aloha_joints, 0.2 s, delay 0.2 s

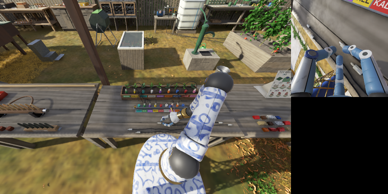R joints 31 51 1 123 57 47 7, 373 -1 54, 3 70 -71, -3 -71 -70, 18, tips 0 -17 146, 15 8 147, -14 9 147. Torso joints 587. Base. Head 0 51. Camera 16 150 825, 63 0 -78, 0 -100 0
[0.538, 0.890, 0.011, 2.152, 0.999, 0.824, 0.117, 0.13, 0.000, -0.017, 0.146, 0.015, 0.008, 0.147, -0.014, 0.009, 0.147, 0.587, 0.000, 0.000, 0.000, -0.005, 0.893]

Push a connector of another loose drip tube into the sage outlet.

[0.537, 1.001, 0.069, 2.137, 1.091, 0.730, 0.032, 0.13, 0.000, -0.017, 0.146, 0.015, 0.009, 0.147, -0.015, 0.009, 0.146, 0.587, 0.000, 0.000, 0.000, -0.004, 0.893]
